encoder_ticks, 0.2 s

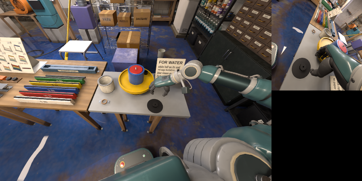R joints 98 93 -106 127 102 -51 -29, 383 -253 152, 0 0 -100, 56 83 0, 52, tips 15 12 124, 21 78 125, 4 80 125, -12 81 122, -27 83 109. Torso joints 646. Base. Camera 121 -28 600, 58 -18 -80, -31 -95 0
3168,3107,845,3491,3209,1470,1721,52,15,12,124,21,78,125,4,80,125,-12,81,122,-27,83,109,646,0,0,2048

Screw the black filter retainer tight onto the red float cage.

3109,3081,803,3447,3255,1511,1545,51,15,13,124,21,80,125,4,81,125,-12,80,122,-27,82,109,646,0,0,2048
